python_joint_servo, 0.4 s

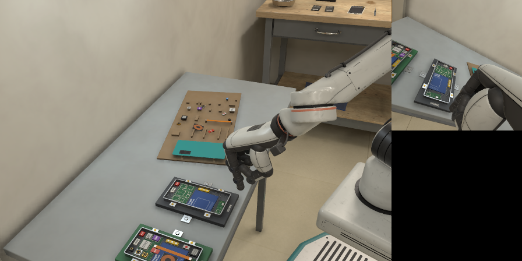R joints -68 -15 127 -56 62 69, 319 374 66, 0 9 -100, 100 8 1, 0, tips 30 62 114, 25 68 177, 9 62 106, -14 57 94, -31 55 85. Torso joints 345. Base. Camera -74 927 706, 58 -58 -57, -74 -67 -5
arm.servo_j([-1.188, -0.262, 2.210, -0.986, 1.076, 1.207])
arm.gripper.move(0.000)
arm.move_thumb(0.030, 0.062, 0.114)
arm.move_index(0.025, 0.068, 0.177)
arm.move_middle(0.009, 0.062, 0.106)
arm.move_ring(-0.014, 0.057, 0.094)
arm.move_little(-0.031, 0.055, 0.085)
torso.move(0.345)
base.move(0.000, 0.000, 0.000)

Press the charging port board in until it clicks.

arm.servo_j([-1.196, -0.263, 2.209, -0.999, 1.111, 1.206])
arm.move_thumb(0.030, 0.063, 0.114)
